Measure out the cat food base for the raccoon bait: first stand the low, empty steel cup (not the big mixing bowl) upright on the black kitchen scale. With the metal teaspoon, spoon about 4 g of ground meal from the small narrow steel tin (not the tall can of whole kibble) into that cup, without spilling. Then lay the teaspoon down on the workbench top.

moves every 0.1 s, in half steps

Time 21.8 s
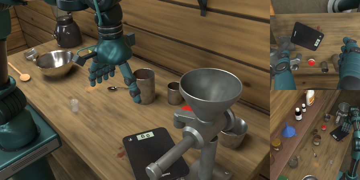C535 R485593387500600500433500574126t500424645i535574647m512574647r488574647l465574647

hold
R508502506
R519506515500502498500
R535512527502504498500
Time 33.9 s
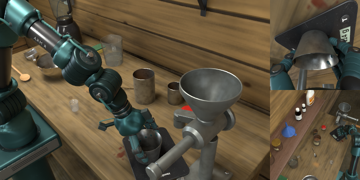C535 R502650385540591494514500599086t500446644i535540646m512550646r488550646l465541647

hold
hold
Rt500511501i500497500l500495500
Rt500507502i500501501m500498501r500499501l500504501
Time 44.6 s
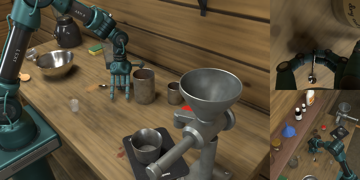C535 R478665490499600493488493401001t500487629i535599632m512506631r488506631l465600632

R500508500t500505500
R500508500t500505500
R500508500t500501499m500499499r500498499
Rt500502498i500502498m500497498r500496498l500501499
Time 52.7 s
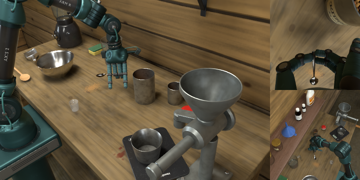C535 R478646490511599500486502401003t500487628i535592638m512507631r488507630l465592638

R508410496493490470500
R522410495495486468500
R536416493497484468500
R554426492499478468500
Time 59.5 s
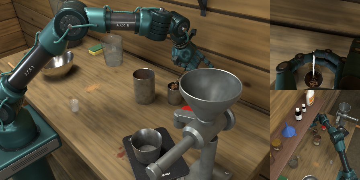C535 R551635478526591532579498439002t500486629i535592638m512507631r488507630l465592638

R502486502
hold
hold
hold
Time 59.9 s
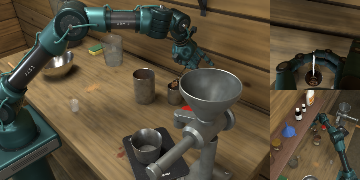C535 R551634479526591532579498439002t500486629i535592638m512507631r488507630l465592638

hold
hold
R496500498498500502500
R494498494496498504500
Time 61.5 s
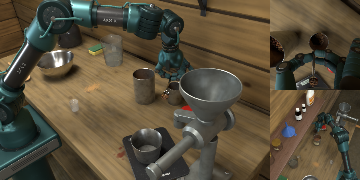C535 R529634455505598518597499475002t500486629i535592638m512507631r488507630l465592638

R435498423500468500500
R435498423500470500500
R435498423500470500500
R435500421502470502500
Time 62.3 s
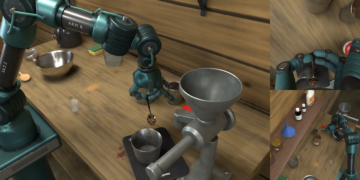C535 R504634425498598521599499515002t500486629i535592638m512507631r488507630l465592638

R449498432502478494500
R458498438506484490500
R472496455509492486500
R481498467511500482500
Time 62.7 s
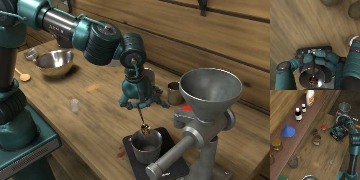C535 R497634414503597525597490524002t500486629i535592638m512507631r488507630l465592638

R491498482513504478500
R496498490515510477500
R502496494517512475500
R502496498519514473500
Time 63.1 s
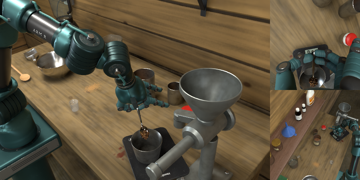C535 R497633412520592534595473516002t500486629i535592638m512507631r488507630l465592638

R502498496519514471500
R502496496519516471500
R502496496519516473500
R500496496519516473500
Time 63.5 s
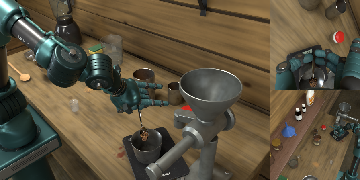C535 R498632412540581542589455502002t500486629i535592638m512507631r488507630l465592638

R498496494519514471500
R498496494519514471500
R498498494519514471500
R498498496519516473500
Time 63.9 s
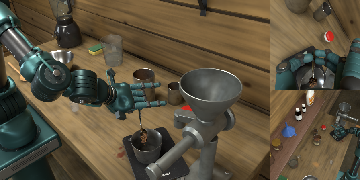C535 R498631411558566547579439488002t500486629i535592638m512507631r488506630l465592638

R496498494519516473500
R496498494519514473500
R494500494519514471500
R494500494519514471500
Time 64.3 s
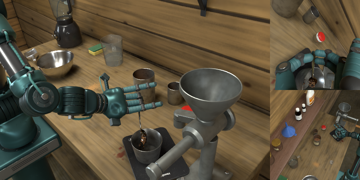C535 R497631410574548548564429472002t500486629i535592638m512507631r488506630l465592638

R492500492519514473500
R494500492517514475500
R494500494515512477500
R494500496515510479500m500498498r500498499
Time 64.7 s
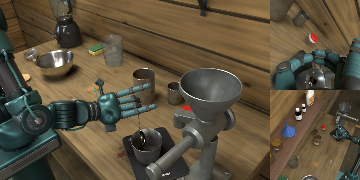C535 R496630409584530545549423459002t500486629i535592638m512507631r488506630l465592638

R494502496513508484500
R496500496508506488500
R498500498504504492500
hold
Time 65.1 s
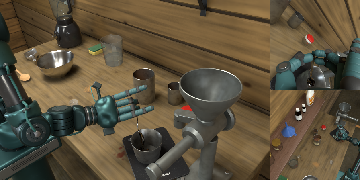C535 R496630408588521543542422453002t500486629i535592638m512507630r488506629l465592638

hold
hold
R500492502
R500482506
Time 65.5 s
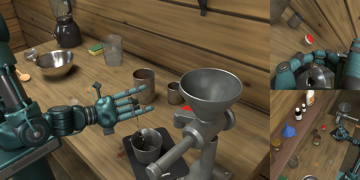C535 R496629408588521543542422453002t500486629i535592638m512507630r488506629l465592638

R502470510
R504462512
R507456520502500504500
R513456529504500506500t500503498m500499500r500499500
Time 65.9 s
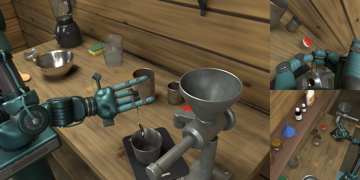C535 R497622411588522543543423452002t500486629i535592638m512507630r488506629l465592638

R526460541506498512500
R538466552509498518500
R549472566513498523500
R557478572515498527500
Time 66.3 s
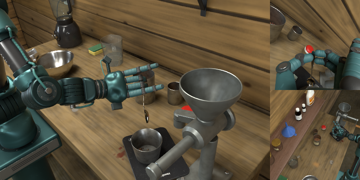C535 R504616422584530546552433448002t500486629i535592638m512507630r488506630l465592638

R563482577515496527500
R563482577517496527500
R565484577519496527500
R565486575521496527500
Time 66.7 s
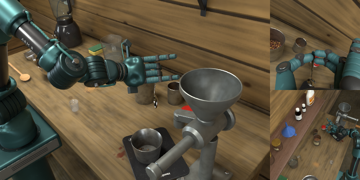C535 R517613437576539552565450443002t500486629i535592638m512507630r488506630l465592638

R565488573523496527500
R565488573523496525500
R563488571525496523500
R563488571525496521500
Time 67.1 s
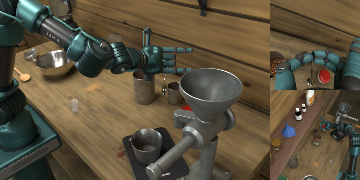C535 R527611449568542560573468439002t500486629i535592638m512507630r488506630l465592638

R561494567525496519500
R559496564525496517500
R554502556523498515500
R548506550522498511500
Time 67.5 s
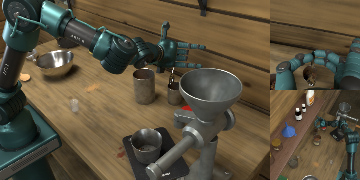C535 R540610463561539569577490437002t500486629i535592638m512507630r488506630l465592638

R536514539518498507500m500500501r500499499
R527518527514498503500
R517518519508500498500
R512516512
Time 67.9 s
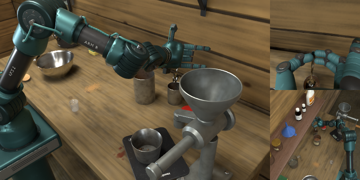C535 R544613468560534572578496437002t500486629i535592638m512507630r488506630l465592638

R506508506502500498500
hold
hold
R500506496504496496500
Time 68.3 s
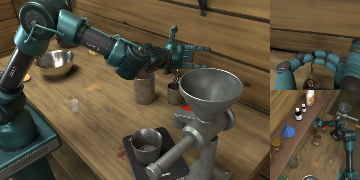C535 R545614469560534573578496438002t500486629i535592638m512507630r488506630l465592638

R502512490508492492500
R503522484512490488500
R499528484515490487500
R495540484514494489500
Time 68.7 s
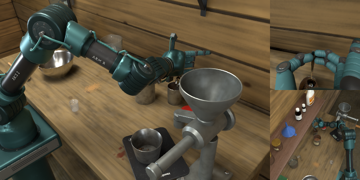C535 R545618466557523579581495442002t500486629i535592638m512507630r488506630l465592638

R493548484512496490500
R492554488510498492500
R494556490508500494500
R496548496504500496500
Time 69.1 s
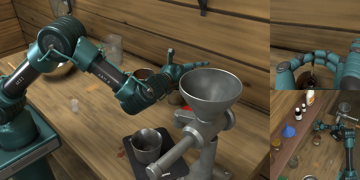C535 R544628464558516580581495442002t500486629i535592638m512507630r488506630l465592638

R498542498502500496500
R500532500
R502524500500500500500
R504516504494498506500
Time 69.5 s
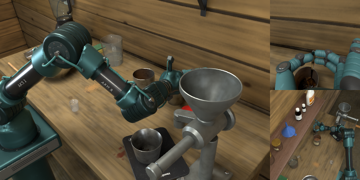C535 R544634464558515580582494442002t500486629i535592638m512507630r488506630l465592638

R506514506490500512500
R508510508483500515500
R508508508481500519500
R506508508481500519500
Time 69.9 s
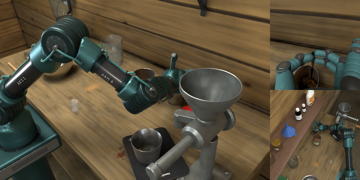C535 R545636465555529578582497443002t500486629i535592638m512507630r488506630l465592638

R504508508481500517500
R500510508481500515500
R500508506483500515500
R500508504485500515500
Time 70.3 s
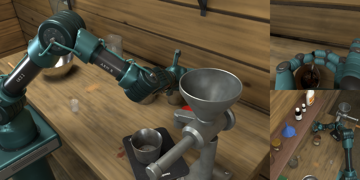C535 R545639466551543574583499444002t500486629i535592638m512507630r488506630l465592638

R500506506485500513500
R502502508485500513500
R506498510485500513500
R512494512483502515500
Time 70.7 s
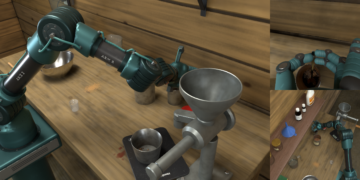C535 R546639468547554570583501444002t500486629i535592638m512507630r488506630l465592638

R513492515481500515500
R517492517479500519500
R517496517477500521500
R517500521475500523500
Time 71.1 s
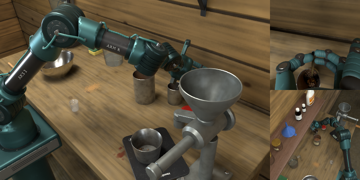C535 R549638471539569561582504443002t500486629i535592638m512507630r488506630l465592638

R517502519475500523500
R519504519475500525500
R517502517475500523500
R513498515477500521500
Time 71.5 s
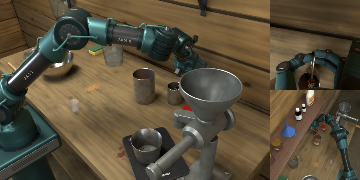C535 R551639474528581551581507442002t500486629i535592638m512507630r488506630l465592638

R509492514481500517500
R508484512488500512500
R506478510492500506500
R504474506496500504500
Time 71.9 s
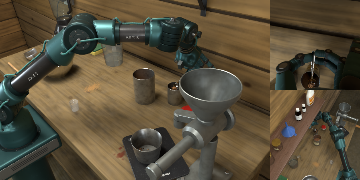C535 R553636476521588542581508442002t500486629i535592638m512507630r488506630l465592638

R502478506
R502488502
R500494502
hold
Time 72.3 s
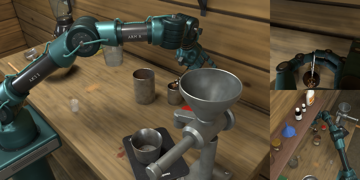C535 R553634477520589542581509441002t500486629i535592638m512507630r488506630l465592638

hold
hold
hold
R498498496
R494496494498502500500
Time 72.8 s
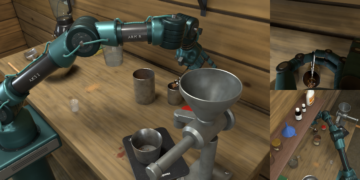C535 R553634476520589542581509442002t500486629i535592638m512507630r488506630l465592638

R492494488496504502500
R489494486494504502500
R487496477494502504500
R481492473492502504500
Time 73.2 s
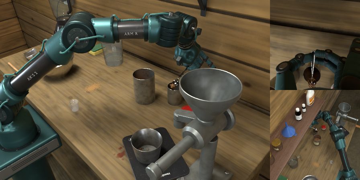C535 R551632474520590539579508440002t500486629i535592638m512507630r488506630l465592638

R479496463490500506500
R476496457490498506500
R472500449490494506500
R466500447490488506500
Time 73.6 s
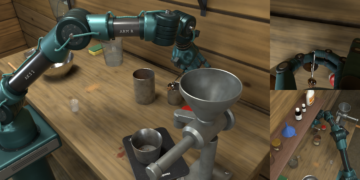C535 R547632467518592534579507440002t500486629i535592638m512507630r488506630l465592638

R460502446490482506500
R454502444492476506500
R446502446494470506500
R442504448496464506500
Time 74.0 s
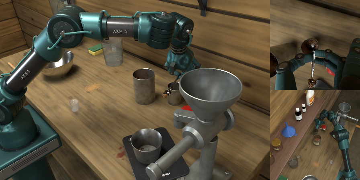C535 R539632456511595530586506450002t500486629i535592638m512507630r488506630l465592638

R436502445498460504500
R432502443498456504500
R428502441498454502500
R428502439498454502500
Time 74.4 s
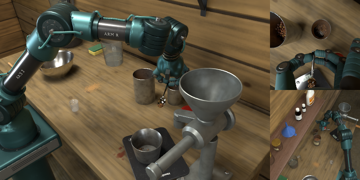C535 R525633444499595530597508478002t500486629i535592638m512507630r488506630l465592638

R425500435500456504500
R425500431500456504500
R425502429498456504500
R427500427498456502500
